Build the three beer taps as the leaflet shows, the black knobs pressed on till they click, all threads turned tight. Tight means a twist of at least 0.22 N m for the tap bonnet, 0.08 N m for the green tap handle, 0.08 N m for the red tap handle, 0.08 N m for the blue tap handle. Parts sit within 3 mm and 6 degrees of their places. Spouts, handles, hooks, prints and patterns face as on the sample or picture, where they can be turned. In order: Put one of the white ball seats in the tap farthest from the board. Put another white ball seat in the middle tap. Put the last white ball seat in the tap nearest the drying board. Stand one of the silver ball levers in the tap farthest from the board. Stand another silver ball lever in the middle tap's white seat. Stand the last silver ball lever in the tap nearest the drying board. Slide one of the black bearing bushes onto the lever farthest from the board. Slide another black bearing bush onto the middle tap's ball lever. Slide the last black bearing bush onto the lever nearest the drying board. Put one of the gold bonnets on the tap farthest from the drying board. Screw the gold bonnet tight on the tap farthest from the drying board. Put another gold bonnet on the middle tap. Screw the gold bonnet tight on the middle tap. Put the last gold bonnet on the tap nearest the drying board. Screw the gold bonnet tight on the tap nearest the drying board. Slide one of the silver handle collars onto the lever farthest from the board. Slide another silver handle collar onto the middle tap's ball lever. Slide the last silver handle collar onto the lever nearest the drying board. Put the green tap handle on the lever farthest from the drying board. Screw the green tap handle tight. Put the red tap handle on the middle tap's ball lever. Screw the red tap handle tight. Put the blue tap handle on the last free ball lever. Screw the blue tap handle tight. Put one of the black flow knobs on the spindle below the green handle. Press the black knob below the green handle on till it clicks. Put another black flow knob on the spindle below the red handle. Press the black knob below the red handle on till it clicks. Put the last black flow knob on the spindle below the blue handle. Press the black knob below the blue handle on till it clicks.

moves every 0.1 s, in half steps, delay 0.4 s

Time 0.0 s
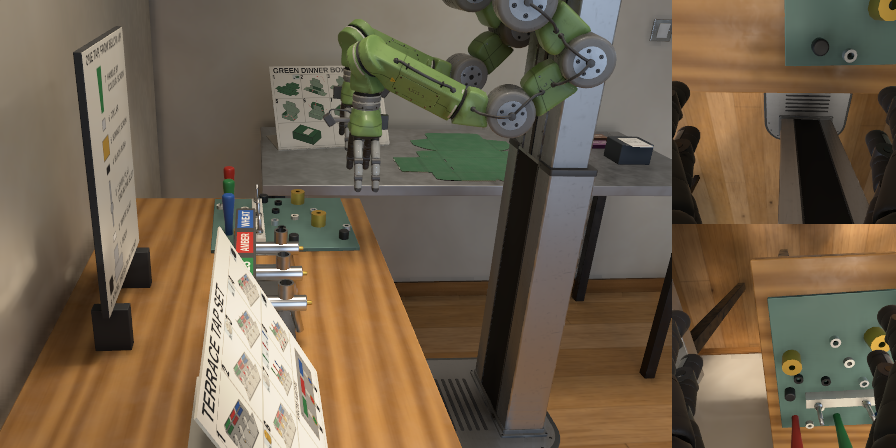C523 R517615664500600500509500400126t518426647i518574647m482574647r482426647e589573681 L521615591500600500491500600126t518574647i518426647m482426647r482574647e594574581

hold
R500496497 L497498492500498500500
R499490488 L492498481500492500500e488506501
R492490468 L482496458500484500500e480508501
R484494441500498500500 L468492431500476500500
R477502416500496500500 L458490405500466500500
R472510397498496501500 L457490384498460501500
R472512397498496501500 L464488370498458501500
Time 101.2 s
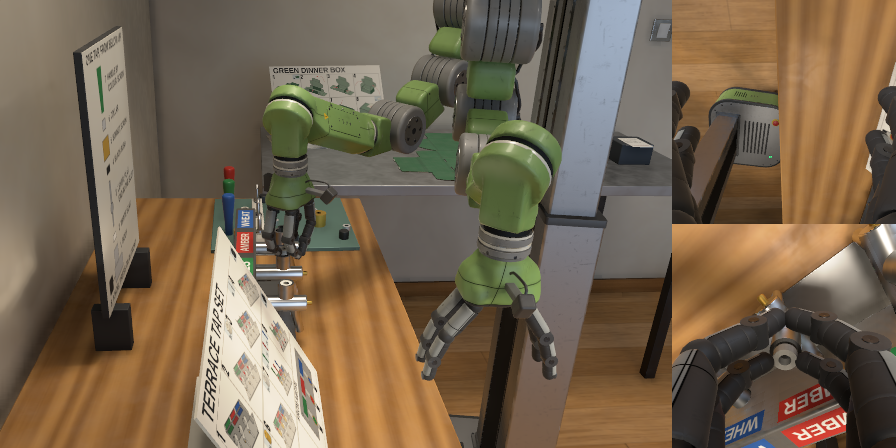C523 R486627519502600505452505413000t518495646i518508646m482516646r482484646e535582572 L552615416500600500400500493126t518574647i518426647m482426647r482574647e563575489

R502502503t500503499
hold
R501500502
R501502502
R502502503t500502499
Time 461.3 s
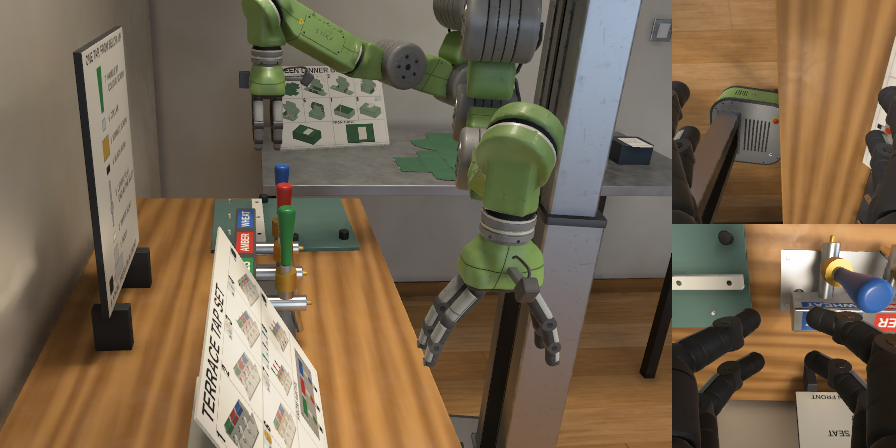C523 R469591569500600500533500405031t518476647i518524646m482523647r482476647e535555598 L552610416500600500400500493126t518574647i518426647m482426647r482574647e563573488

R494542563501480502500
R521566542501490502500
R544588524
R558600513
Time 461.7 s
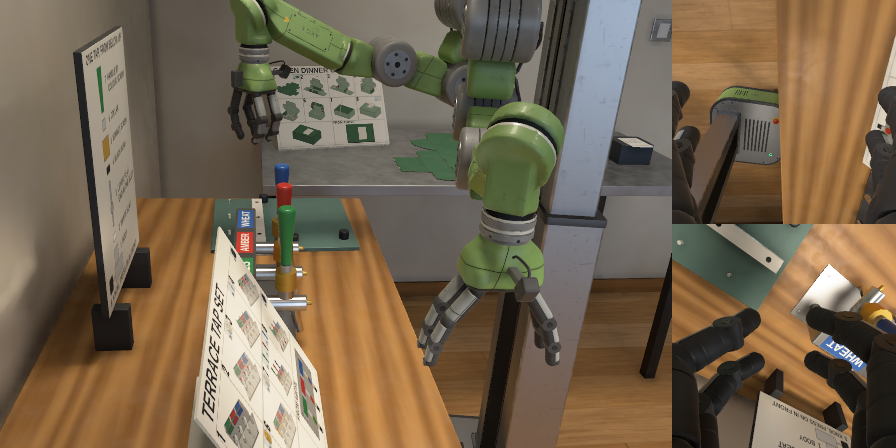C523 R461593587500600500574499433031t518476647i518524646m482523647r482476647e532556605 L552610416500600500400500493126t518574647i518426647m482426647r482574647e563573488

R563606512
R560608511500500500500
R558610513
R556602512
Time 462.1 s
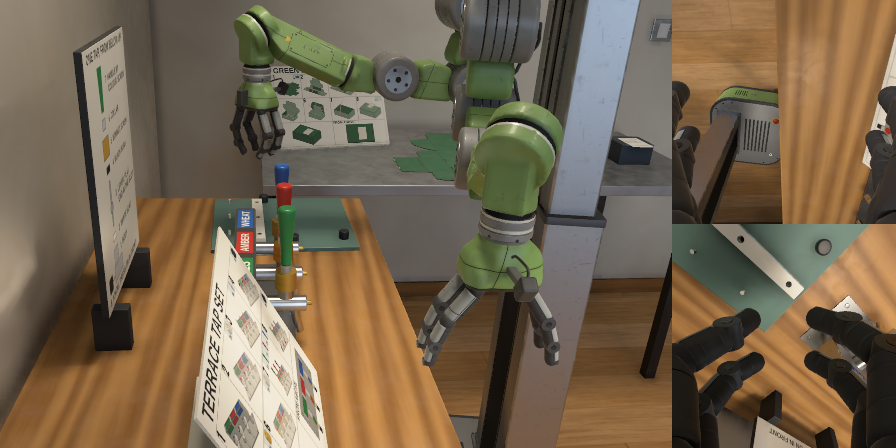C523 R468612595500600500579500438031t518476647i518524646m482523647r482476647e541570608 L552610416500600500400500493126t518574647i518426647m482426647r482574647e563573488

R551590510
R540568509
R528544506
R515524503
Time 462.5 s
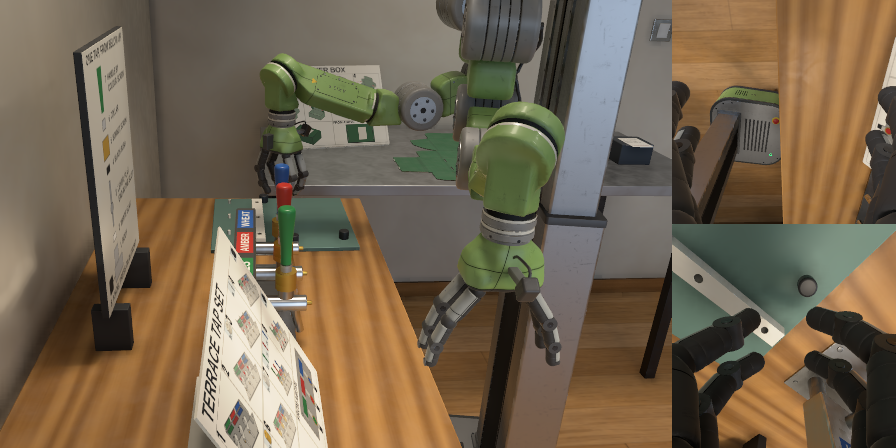C523 R481636597500600500579500438031t518476647i518524646m482523647r482476647e556584611 L552610416500600500400500493126t518574647i518426647m482426647r482574647e563573488

hold
hold
hold
hold
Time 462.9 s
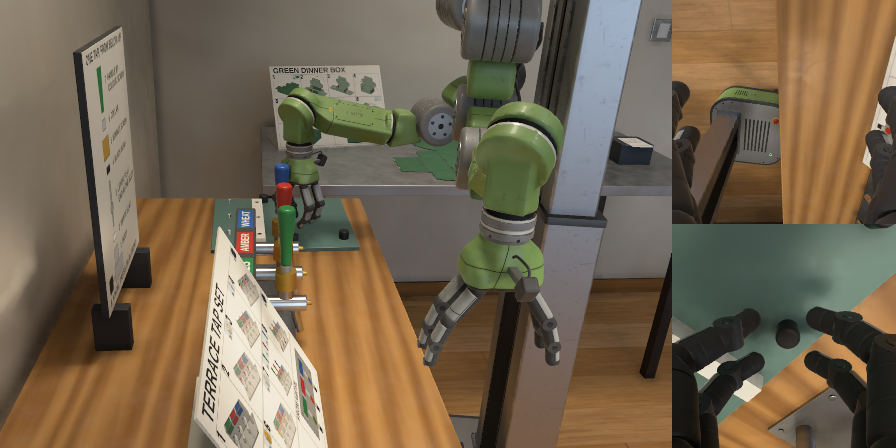C523 R487647598500600500579500438031t518476647i518524646m482523647r482476647e563589612 L552610416500600500400500493126t518574647i518426647m482426647r482574647e563573488

hold
R501508502e500490500
R501518502
R501526502
R500528503
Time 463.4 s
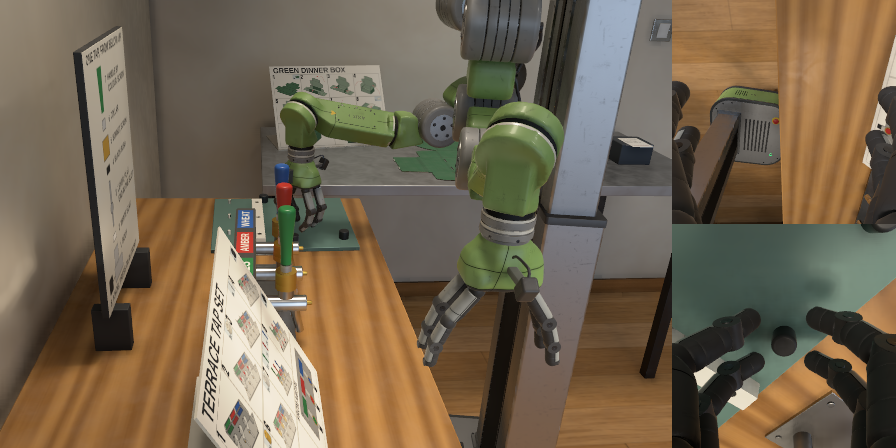C523 R487647598500600500579500438031t518476647i518524646m482523647r482476647e563589612 L552610416500600500400500493126t518574647i518426647m482426647r482574647e563573488

R501522502
R502516503
R501508502
hold
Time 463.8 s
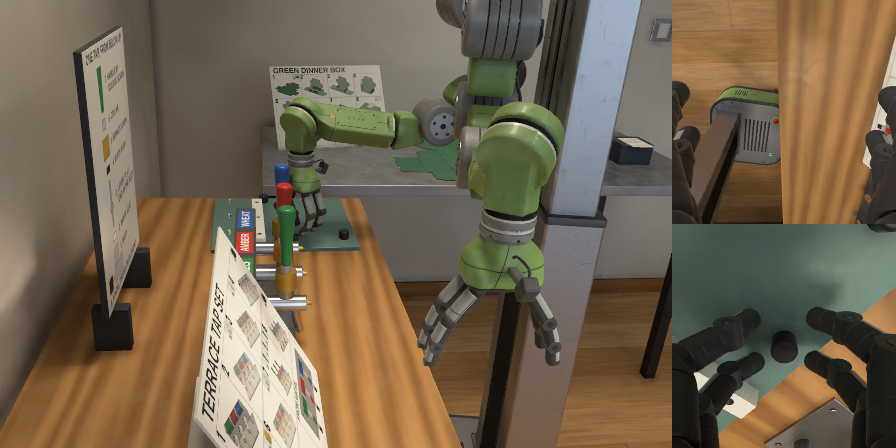C523 R487652598500600500579500438031t518476647i518524646m482523647r482476647e562590612 L552610416500600500400500493126t518574647i518426647m482426647r482574647e563572488

hold
hold
Rt500506500i500495500m500495500r500505500
hold
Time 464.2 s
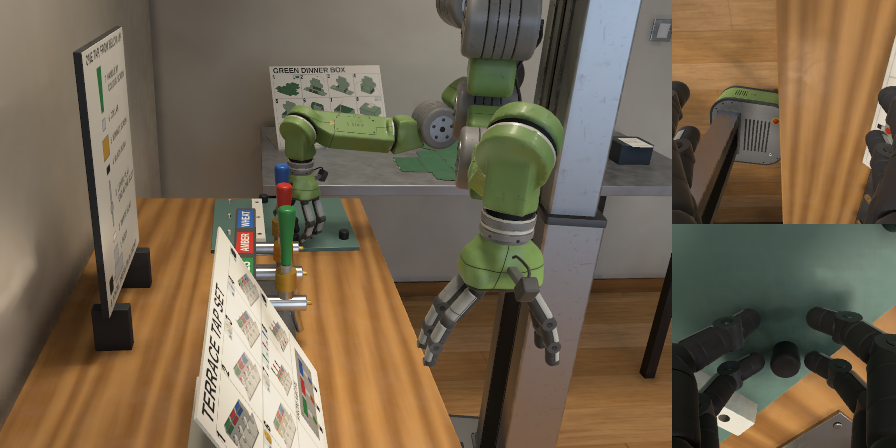C523 R487655598500600500579500438031t518476647i518524646m482523647r482476647e563590612 L552610416500600500400500493126t518574647i518426647m482426647r482574647e563572488

Rt500506500m500495500r500505500
Rt500506500i500495500m500494500r500505500
Rt500506500i500495500m500494500r500505500
Rt500506500i500495500m500499500r500501500
Rt500506500i500495500m500500499r500500499
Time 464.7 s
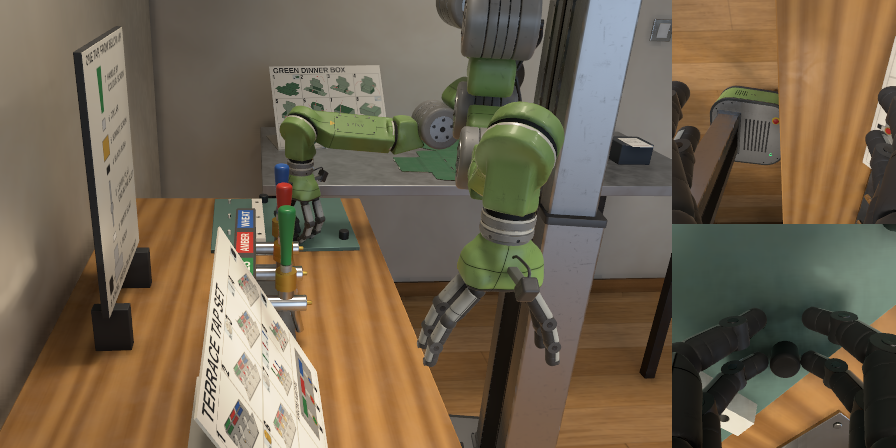C523 R487655598500600500579500438020t518483647i518519646m482519647r482481647e563590612 L552610416500600500400500493126t518574647i518426647m482426647r482574647e563572488

Rt500506500i500495500
Rt500506500i500495500
Rt500505500i500495500
Ri500495500
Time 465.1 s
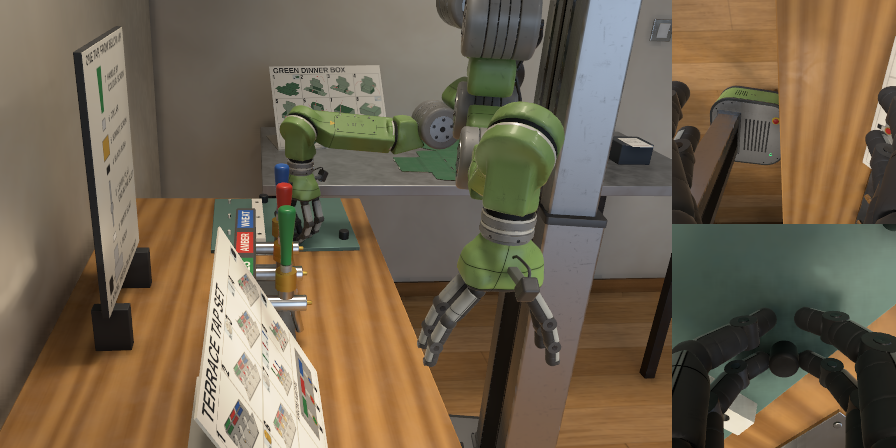C523 R487655598500600500579500438009t518489647i518514647m482519647r482481647e563590612 L552610416500600500400500493126t518574647i518426647m482426647r482574647e563572488

Ri500495500
Rt500502499i500498499m500498500r500502500
Rt500506497i500494497m500493498r500507498
Rt500505497i500495497m500494498r500505498
R502496503t500505498r500505498
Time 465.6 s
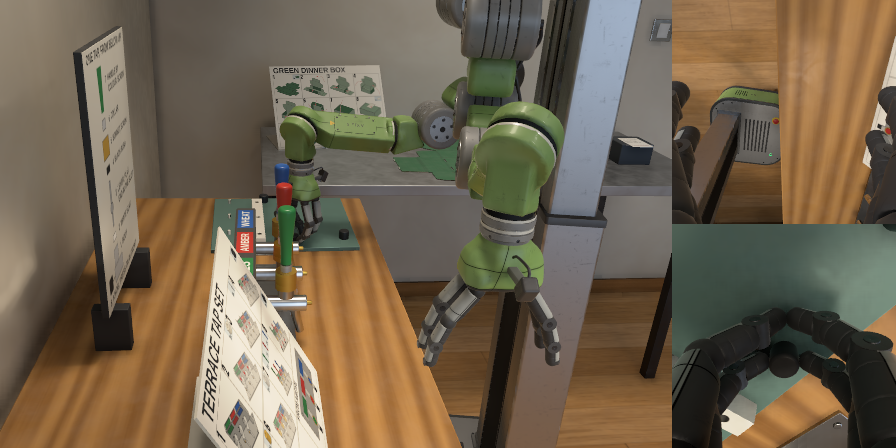C523 R487655598500600500579500438000t518496647i518508647m482518647r482482646e563590612 L552610416500600500400500493126t518574647i518426647m482426647r482574647e563572488

R502488503
R501474502r500505499
R501468502
R501468502
R501478502t500503498i500495498
R501490502
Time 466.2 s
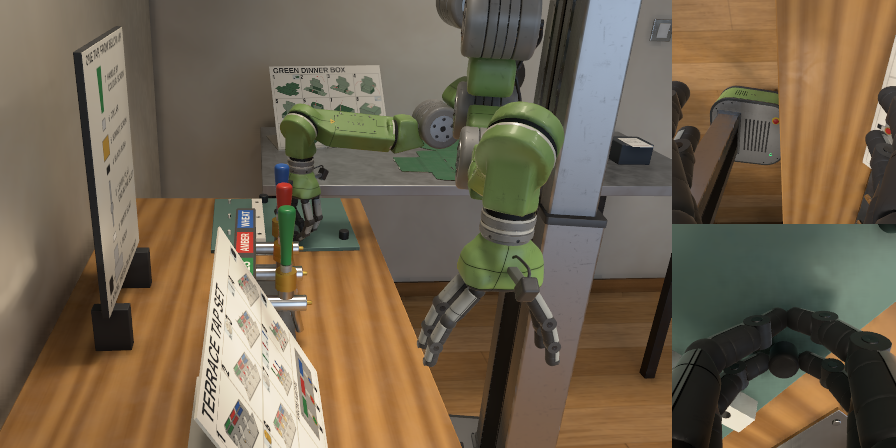C523 R487652598500600500579500438000t518496647i518509647m482517646r482481646e563590612 L552610416500600500400500493126t518574647i518426647m482426647r482574647e563572488

hold
hold
hold
Ri500496498
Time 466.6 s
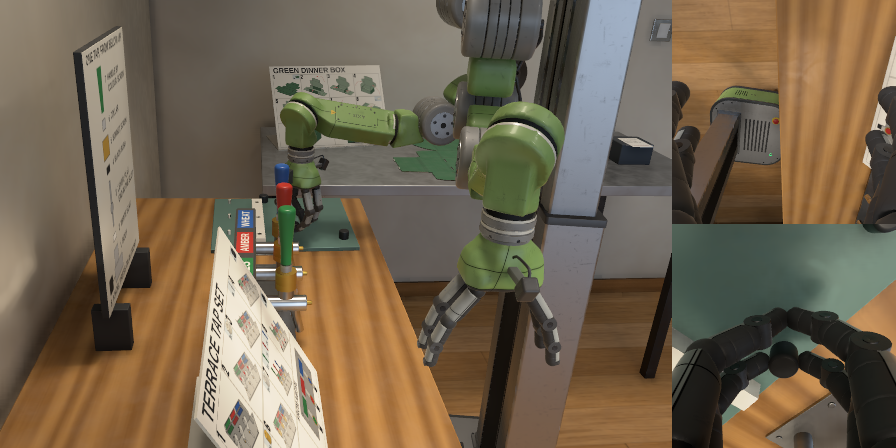C523 R487647598500600500579500438000t518496646i518509647m482517646r482481647e563588612 L552610416500600500400500493126t518574647i518426647m482426647r482574647e563572488

R503492500500498500500
R505482496500496500500
R512474480506486495500t500503499
R524470456517470489500
R538472429529452485500t500502499
R551480406540438483500
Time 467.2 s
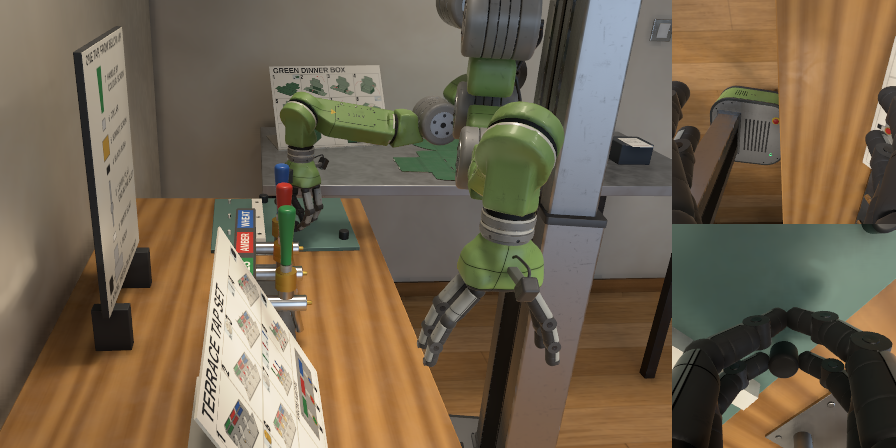C523 R487645598500600500579500439000t518496646i518509646m482517646r482481647e563587612 L552610416500600500400500493126t518574647i518426647m482426647r482574647e563572488

R557488394546430487500
R558494390548428493500
R558498390547428498500
R554498391547428504500
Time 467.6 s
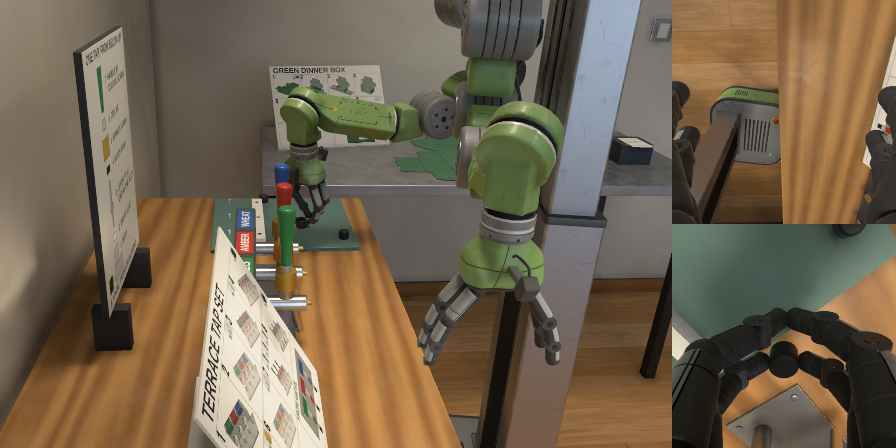C523 R493640586506598518593501463000t518496646i518509646m482517646r482481647e559581606 L552610417500600500400500493126t518574647i518426647m482426647r482574647e563572488

R550500392546428512500
R545502393543428519500
R538502393538428526500
R531502394535428531500
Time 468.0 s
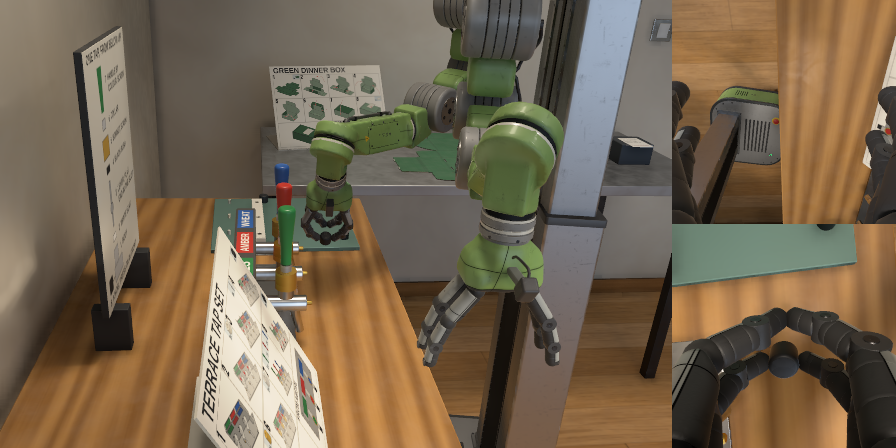C523 R505639563490584553598501518000t518496646i518509646m482517646r482481647e557575589 L552610416500600500400500493126t518574647i518426647m482426647r482574647e563572489

R522502396530428535500
R515502396525426539500
R508504397519426544500
R501504398513426546500
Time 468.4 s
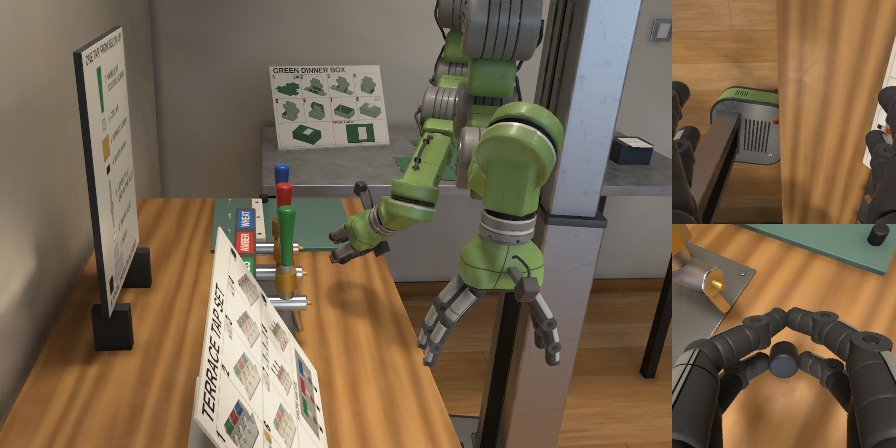C523 R512638539445559560574501567000t518496646i518509646m482517646r482481647e565576570 L552610416500600500400500493126t518574647i518426647m482426647r482574647e563572489

R490504406506432543500i500497499
R478506421501442537500
R473506443500458526500
R469506471499476511500
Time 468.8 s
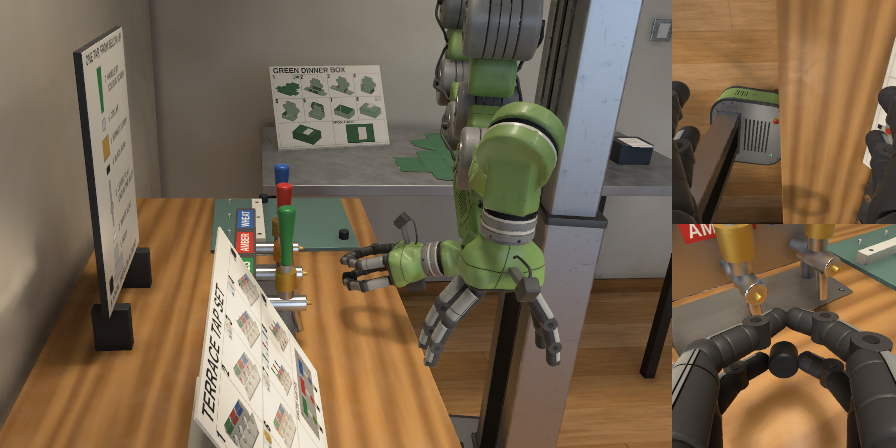C523 R514637511404521521521500598000t518496646i518509646m482517646r482481647e574582563 L552610416500600500400500493126t518574647i518426647m482426647r482574647e563572489

R474504493498490504500
R487502503
hold
hold
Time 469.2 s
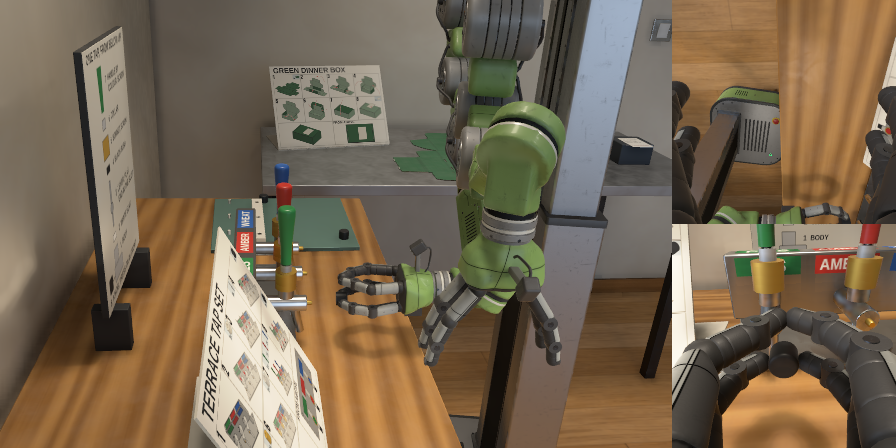C523 R509637496400501490490500600000t518496646i518509646m482517646r482481647e573586561 L552610416500600500400500493126t518574647i518426647m482426647r482574647e563572489

hold
hold
R497500502
hold
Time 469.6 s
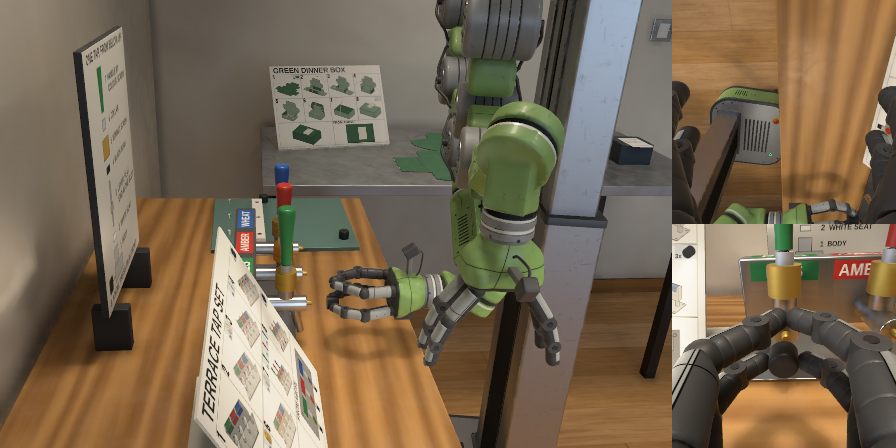C523 R508637496401500489489500599000t518496646i518509646m482517646r482481647e572587562 L552610416500600500400500493126t518574647i518426647m482426647r482574647e563572489

R498498504
hold
hold
R501498502
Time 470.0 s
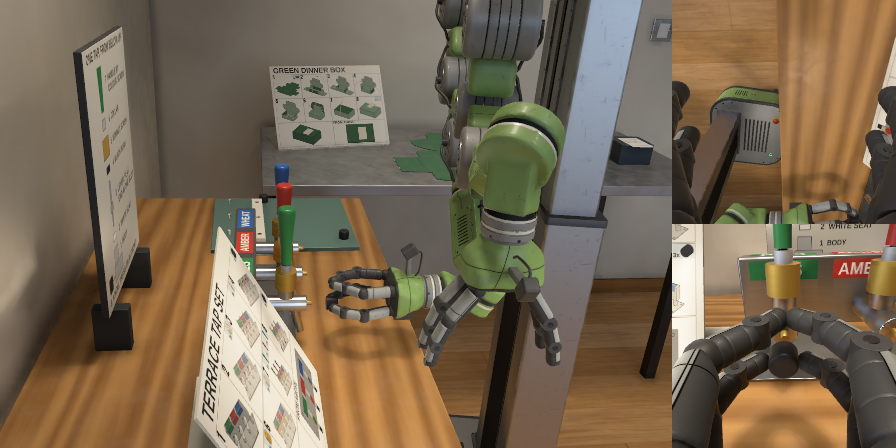C523 R507637496401500489489500599000t518496646i518509646m482517646r482481647e572587562 L552610416500600500400500493126t518574647i518426647m482426647r482574647e563572489

R496498501
R487498500
R480500501
R476500501
R477498500
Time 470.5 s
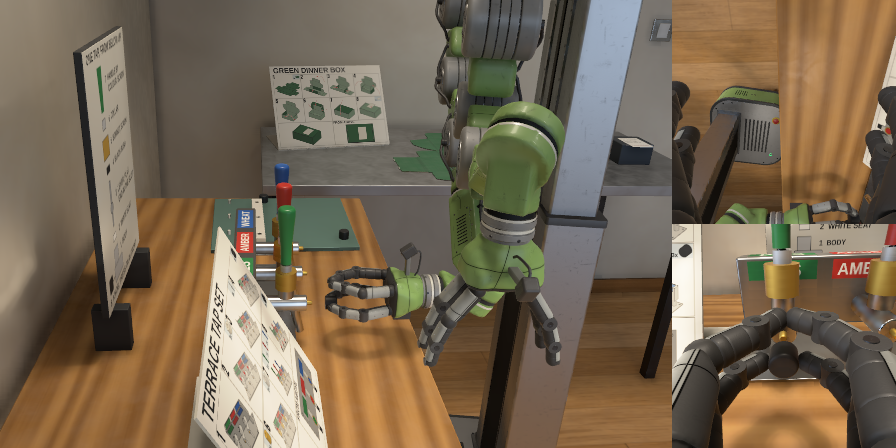C523 R507637496401500489489500599000t518496646i518509646m482517646r482481647e571587562 L552610416500600500400500493126t518574647i518426647m482426647r482574647e563572489

R483498501
R486498501
R488498501
R491498502
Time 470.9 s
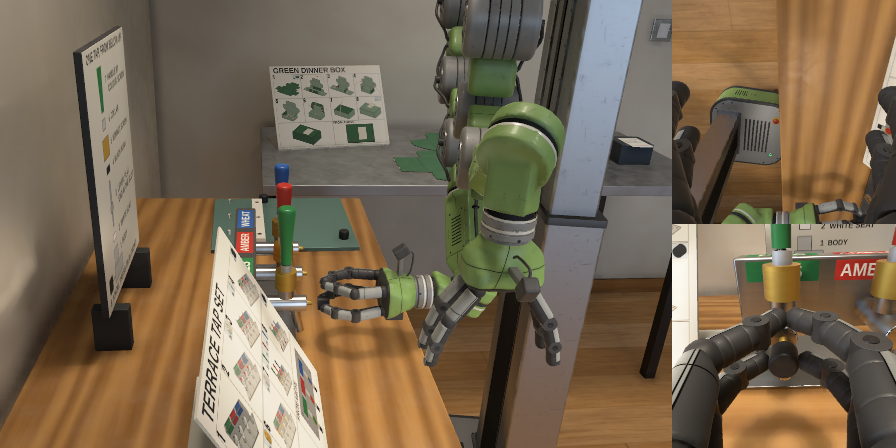C523 R502637496401500489489500599000t518496646i518509646m482517646r482481647e569587561 L552610416500600500400500493126t518574647i518426647m482426647r482574647e563572489

R497500502
hold
hold
hold
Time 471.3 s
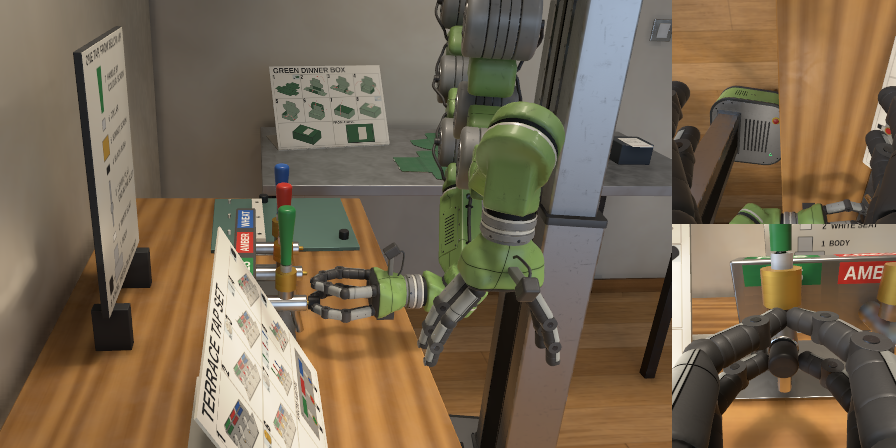C523 R499637496401500489489500599000t518496646i518509646m482517646r482481647e568586561 L552610416500600500400500493126t518574647i518426647m482426647r482574647e563572489

Rt500500499i500498499m500496499r500504499
Rt500492500i500505500m500499500r500501500
Rt500483500i500513500m500503500r500498500
Rt500482500i500515500m500505500r500497500
Rt500488500i500511501r500497500
hold
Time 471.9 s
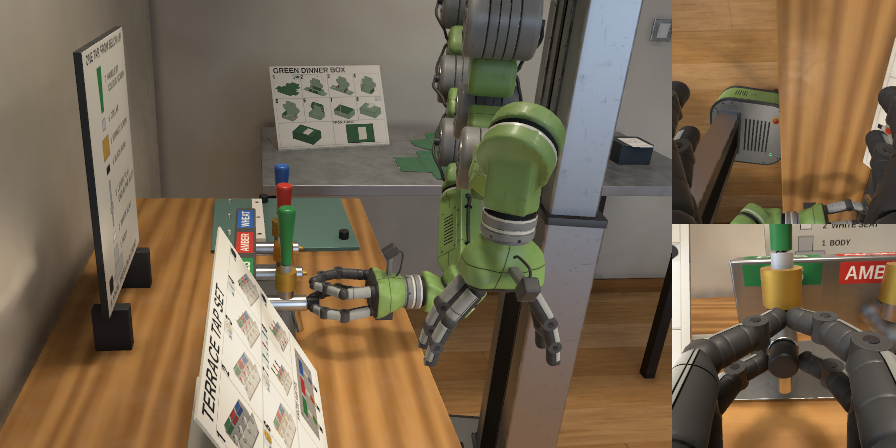C523 R499637496401500489489500599000t518494646i518509646m482517646r482481647e568586560 L552610416500600500400500493126t518574647i518426647m482426647r482574647e563572489

Ri500501500r500499500
hold
R507498502t500501500
R515498503i500499500e507506509
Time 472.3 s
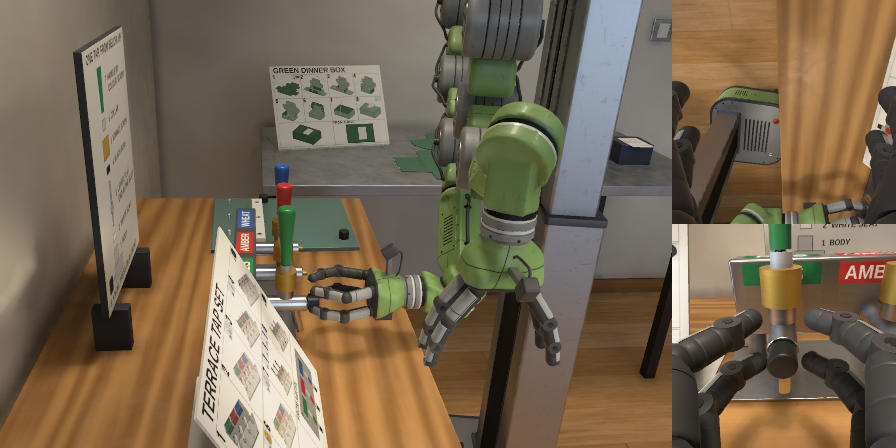C523 R499637496401500489489500599030t518477646i518523647m482522646r482478647e568586560 L552610416500600500400500493126t518574647i518426647m482426647r482574647e563572489

R521498504
R522498505
R518498504
hold
hold
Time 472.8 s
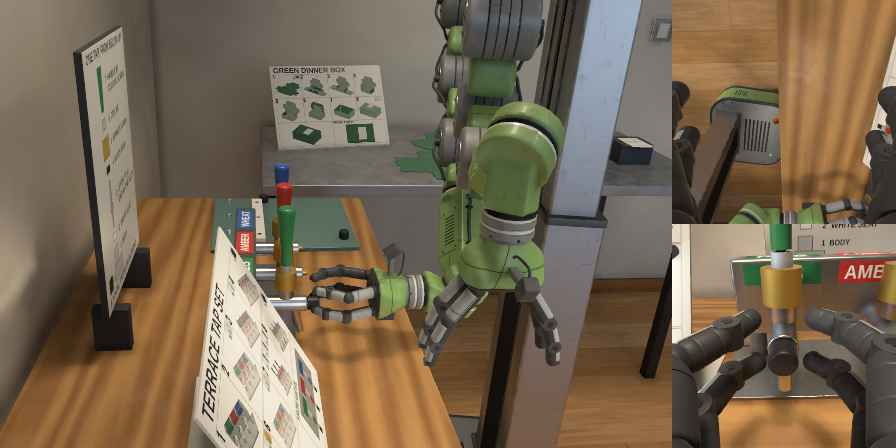C523 R502638496401500489489500599028t518478646i518522646m482522646r482478647e569588562 L552610416500600500400500493126t518574647i518426647m482426647r482574647e563572489

hold
hold
Rt500502500i500498500m500498500r500503500
Rt500504500i500495500m500496500r500505500
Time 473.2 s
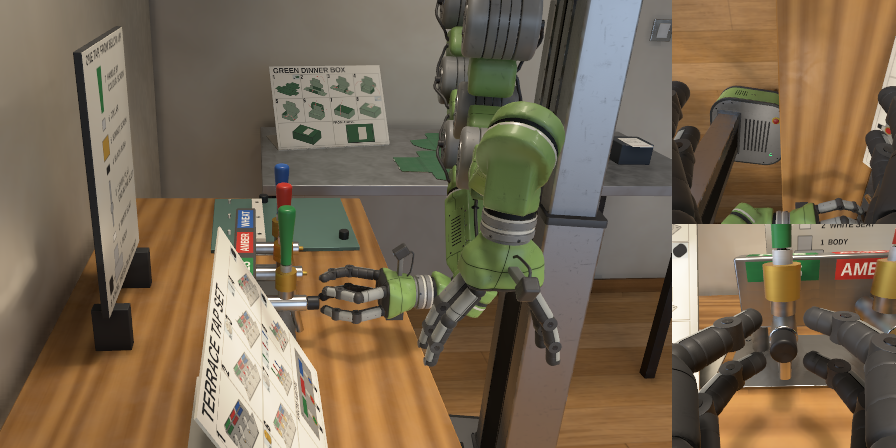C523 R504638496401500489489500599028t518478646i518522646m482522646r482478647e570588562 L552610416500600500400500493126t518574647i518426647m482426647r482574647e563572489

Rm500496500r500505500
Rt500504500i500495500m500496500r500505500
Rt500504500i500495500m500496500r500505500
Rt500504500i500495500m500496500r500505500
Rt500504500i500495500m500496500r500505500
